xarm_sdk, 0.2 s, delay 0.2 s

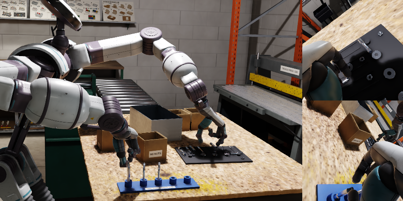R 431 -402 92, 20 2 -98, 35 93 9, 7, tips 24 39 133, 26 77 135, 8 54 93. L 776 24 45, -18 -3 -98, -97 -19 18, 41, tips 22 -16 147, 22 -100 148, 9 -55 93. Base. Camera 482 -1726 615, 1 98 -21, 100 0 4
right.set_servo_cartesian([430.9, -401.7, 92.4, 174.9, 10.3, 158.7])
right.set_gripper_position(47)
right.move_thumb(24.0, 38.7, 133.0)
right.move_index(26.5, 77.3, 134.8)
right.move_middle(8.3, 54.2, 92.7)
left.set_servo_cartesian([776.1, 24.3, 44.9, 169.7, 0.0, -79.0])
left.set_gripper_position(296)
left.move_thumb(21.7, -15.7, 146.6)
left.move_index(21.6, -100.3, 148.0)
left.move_middle(8.7, -54.7, 92.9)
base.move(0.0, 0.0, 0.0)

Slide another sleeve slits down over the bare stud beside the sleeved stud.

right.set_servo_cartesian([430.9, -401.6, 92.4, 174.9, 10.3, 158.7])
right.set_gripper_position(46)
right.move_thumb(23.9, 38.8, 133.0)
right.move_index(26.5, 77.0, 134.7)
right.move_middle(8.3, 54.2, 92.9)
left.set_servo_cartesian([779.6, 41.0, 62.1, 172.0, 0.0, -79.0])
left.set_gripper_position(196)
left.move_thumb(23.8, -26.4, 132.9)
left.move_index(24.3, -89.7, 135.1)
left.move_middle(8.8, -54.5, 92.5)
